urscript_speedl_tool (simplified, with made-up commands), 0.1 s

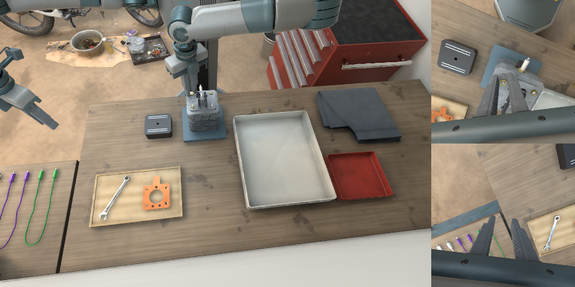R -514 586 355, 0 100 0, 91 0 -41, 33. L -78 628 522, 0 100 0, 81 0 59, 18. Base. Camera 813, 2 90 44, 100 -2 0

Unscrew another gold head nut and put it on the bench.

right: speedl(in_tool([0.000, 0.000, 0.000, 0.00, 0.00, 0.00]), a=5)
right: rq_move(189)
left: speedl(in_tool([0.000, 0.000, 0.000, 0.00, 0.00, 0.05]), a=5)
left: rq_move(219)
set_base([0.000, 0.000, 0.00])
